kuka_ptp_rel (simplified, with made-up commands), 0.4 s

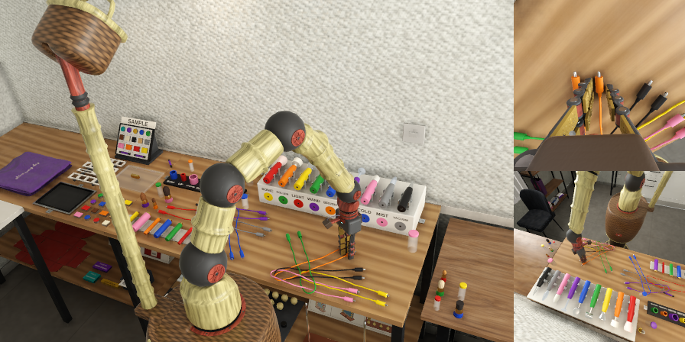R joints 23 26 38 85 1 31 15, 553 -218 22, 0 1 -100, -63 -78 0, 22. Torso joints 246. Base. Camera -702 -671 1319, 70 44 -57, 46 -88 -11

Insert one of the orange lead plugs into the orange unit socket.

GRIP(0.0)
